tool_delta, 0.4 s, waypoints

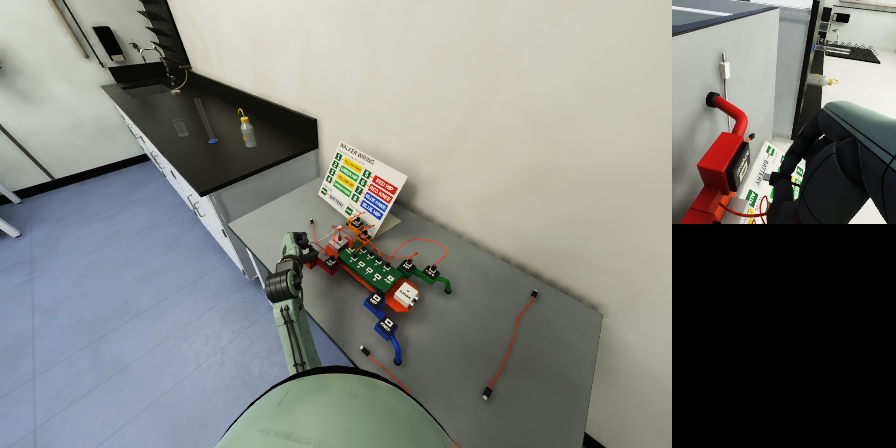R -87 608 517, 59 49 64, -70 -8 71, 1, tips 22 40 129, 25 68 131, 8 54 77, -13 51 68. Base. Head 0 44. Camera 736, 0 69 72, 100 0 0

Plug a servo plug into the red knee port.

R500500500500500500499t501504498i501496497m500500500r500501500 B500500500
